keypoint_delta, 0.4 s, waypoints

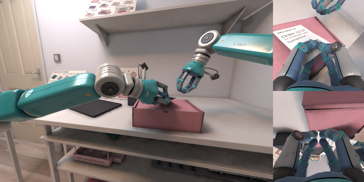R 207 64 409, -43 90 7, -76 -32 -56, 10, tips 0 -11 123, 12 0 123, 0 12 123, -12 0 123. L 109 79 333, 83 32 46, 45 -87 -20, 0, tips 0 4 121, 7 0 123, 0 -5 123, -9 0 120. Base. Head 9 10. Camera 994, 0 17 99, 100 0 0

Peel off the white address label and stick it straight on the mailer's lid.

R496500500500501500500501500t500500500i501500500m500500500r500500500 L500501499t503483487i471500476m506530473r508503496
